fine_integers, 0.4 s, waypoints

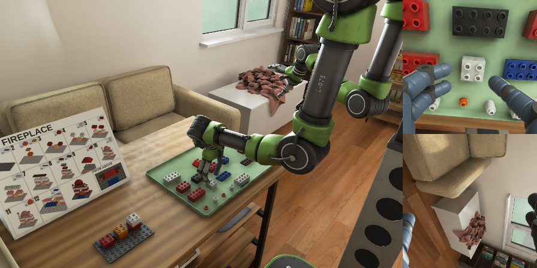R 538 -410 269, 83 -23 -50, 51 -4 86, 126, tips 0 -75 146, 12 74 147, -12 74 147. L 429 161 58, 0 1 -100, 3 -100 -1, 42, tips 0 30 145, 12 -29 146, -12 -29 146. Base. Camera -146 858 751, 58 -64 -50, -72 -69 4
53846,-41043,26920,16707,14026,7159,12610,0,-7489,14557,1152,7371,14671,-1151,7371,14671,42896,16138,5834,-31350,-466,-19,4242,0,3043,14527,1151,-2918,14644,-1152,-2899,14637,0,0,0

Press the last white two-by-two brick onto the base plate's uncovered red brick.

53830,-41031,26923,16711,14027,7167,12610,0,-7483,14560,1151,7360,14675,-1152,7360,14675,42970,15845,5632,-31374,-456,-14,4239,0,3067,14532,1151,-2904,14642,-1152,-2918,14636,9,-9,-2
